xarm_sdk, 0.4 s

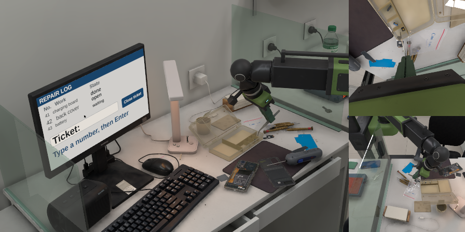R 306 -524 70, -49 9 -87, -17 -99 0, 1. Camera 1571 524 1010, -54 -68 -49, -76 65 -5
arm.set_servo_cartesian([306.1, -524.1, 69.6, -179.8, 29.9, -9.6])
arm.set_gripper_position(10)

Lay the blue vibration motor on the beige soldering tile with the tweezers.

arm.set_servo_cartesian([301.2, -531.4, 60.1, -180.1, 25.8, -9.8])
arm.set_gripper_position(18)
